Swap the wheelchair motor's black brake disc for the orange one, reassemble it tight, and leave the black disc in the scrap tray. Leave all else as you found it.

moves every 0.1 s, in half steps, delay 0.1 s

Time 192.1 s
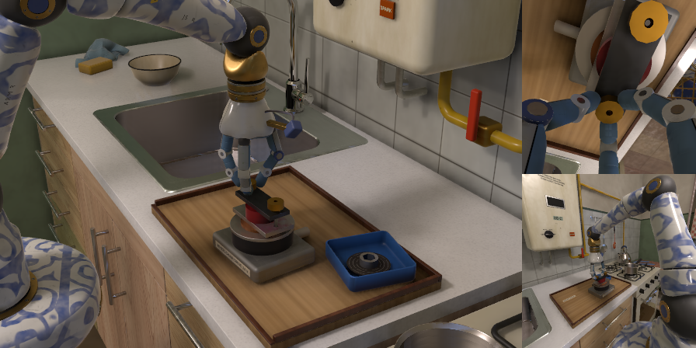C527 R493635509500600500405500468021t500482646i517509646m483509646e429546466

R500498500500612500500t500510495i485493492m514491492
R500498500500614500500t500511495i483492491m516490491
R500498500500614500500t500512494i482492490
R500498500500614500500
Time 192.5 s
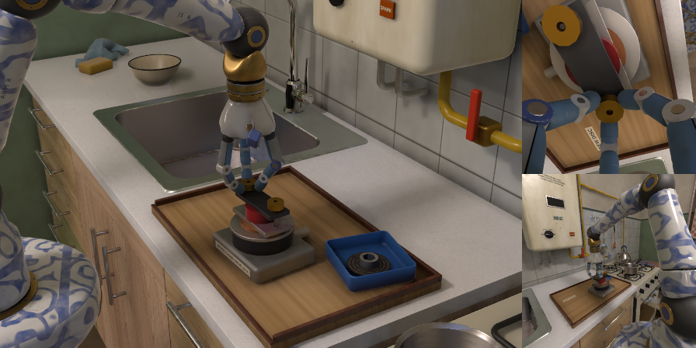C527 R493635508500600500412500547021t500482646i517509646m484510646e427545470

R502498500500614500500
R502498500500614500500
R500498500500614500500
R502498500500614500500
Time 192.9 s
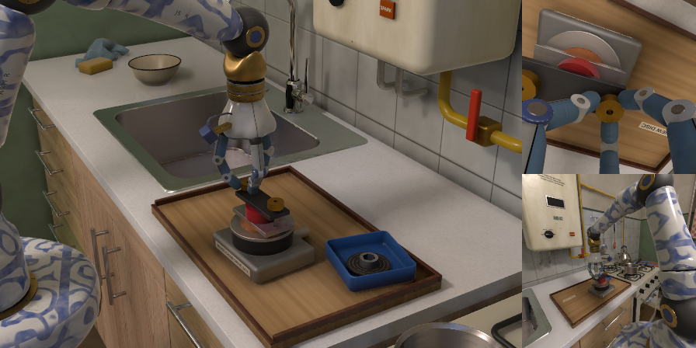C527 R493635508500600500474500597021t500482646i517509646m484510646e426544474

R502498500500616500500
R502498500500614498500
R502498500500614498500i481493490m514489491
R502498500500616500500
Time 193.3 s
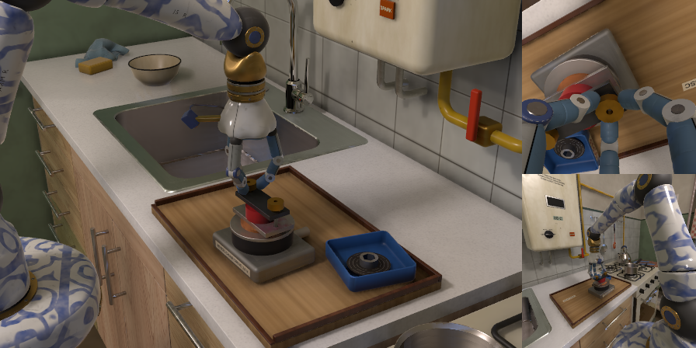C527 R493635509500600500553500585021t500482646i517508646m485509646e425544476

R502498500502614500500
R502498498500614500500
R502498498500614500500
R502498498500614500500
